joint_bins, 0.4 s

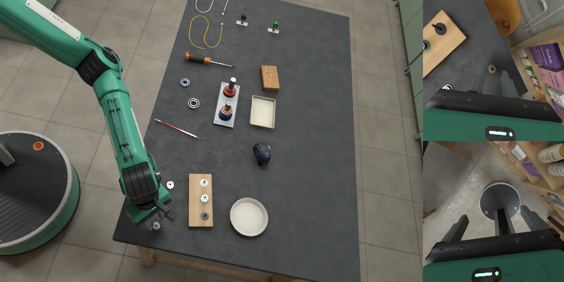R joints 80 12 -79 126 -93 103 -68, 346 27 317, 0 0 -100, 0 -100 0, 110. L joints 37 32 -35 78 38 -81 21, 697 337 61, 26 0 -96, 0 -100 0, 34. Torso joints 769. Camera 892 206 995, -27 40 -88, 66 74 14

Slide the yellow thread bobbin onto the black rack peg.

128 128 128 128 128 128 128 255 125 123 127 115 126 140 123 78 128
